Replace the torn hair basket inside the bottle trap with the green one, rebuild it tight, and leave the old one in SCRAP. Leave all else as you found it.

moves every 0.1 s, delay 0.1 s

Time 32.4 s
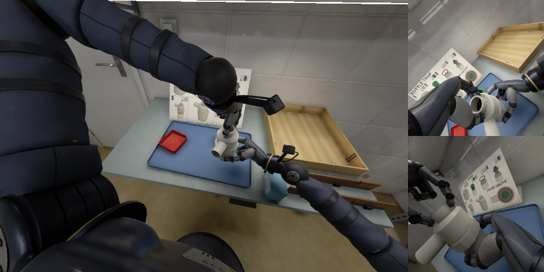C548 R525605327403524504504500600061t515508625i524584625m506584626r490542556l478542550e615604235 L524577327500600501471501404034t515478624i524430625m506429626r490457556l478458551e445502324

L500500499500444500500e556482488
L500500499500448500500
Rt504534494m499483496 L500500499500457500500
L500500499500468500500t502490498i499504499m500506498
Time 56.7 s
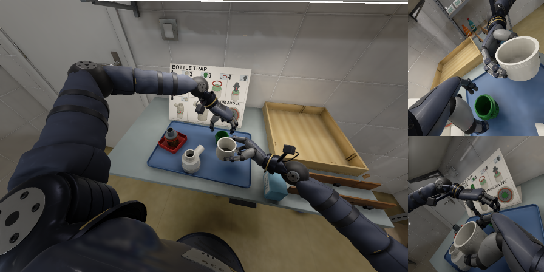C548 R525605327403524505505500600061t515508625i524583625m506584625r490542556l478542550e615604235 L525613360500600500401500512072t515497624i524410626m506410625r490460566l478461560e430544339

hold
hold
hold
hold
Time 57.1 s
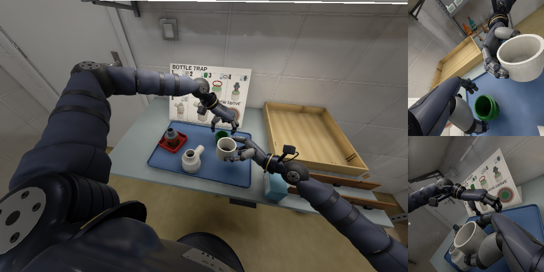C548 R525605327403524505505500600061t515508625i524583625m506584625r490542556l478542550e615604235 L526613360500600500401500511072t515497624i524410626m506410625r490460566l478461560e430544339

L500503499
L500506499501500500500
L500510499
L500513500
L500512500
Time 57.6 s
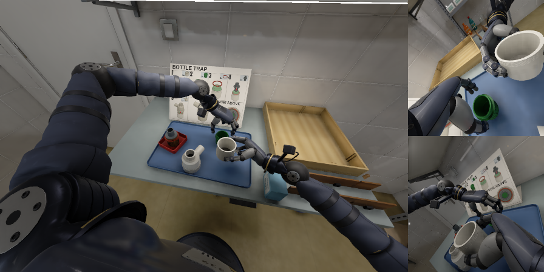C548 R525605327403524505505500600061t515508625i524583625m506584625r490542556l478542550e615604235 L526616360500600501401500511072t515497624i524410626m506410625r490460566l478461560e431546339

L500507500
L500503500
hold
hold
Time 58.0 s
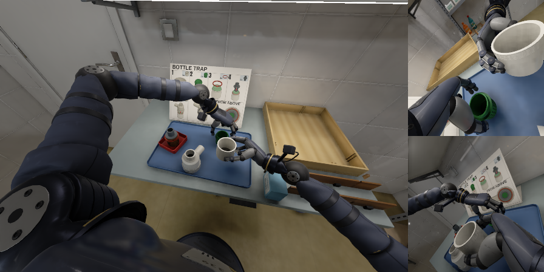C548 R525605327403524505505500600061t515508625i524583625m506584625r490542556l478542550e615604235 L526619360500600501401500511072t515497624i524410626m506410625r490460566l478461560e431547339

Lt500495500i500503500m500504500
Lt500487500i500511500m500512500
Lt500487500i500511500m500512500
Lt500490500i500511500m500511500
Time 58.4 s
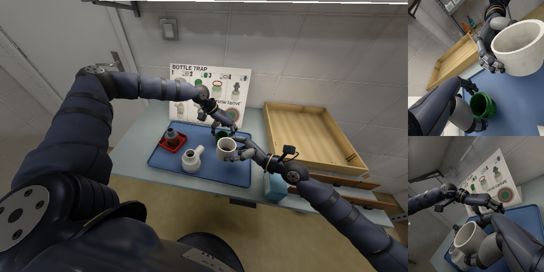C548 R525605327403524505505500600061t515508625i524583625m506584625r490542556l478542550e615604235 L526619360500600501401500511054t515487624i524419626m506419626r490460566l478461560e431547339

Lt500497500i500500499m500501499
Lt500491500i500501500m500502499r500500497l501499498
Lt501485498i499503499m500504498
Li499505500m500506499r500500497l501499497
